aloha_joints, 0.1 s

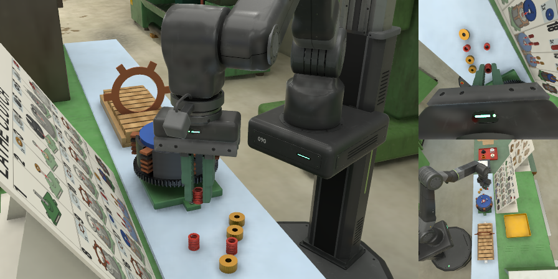R joints -24 47 63 0 70 -12, 638 183 76, -1 -1 -100, 58 -81 0, 15. Torso joints 390. Base. Camera 1024 594 429, -64 -64 -43, -71 70 0
[-0.415, 0.821, 1.099, -0.002, 1.227, -0.209, 0.13, 0.390, 0.000, 0.000, 0.000]

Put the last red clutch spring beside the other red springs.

[-0.416, 0.870, 1.133, -0.001, 1.137, -0.208, 0.09, 0.391, 0.000, 0.000, 0.000]
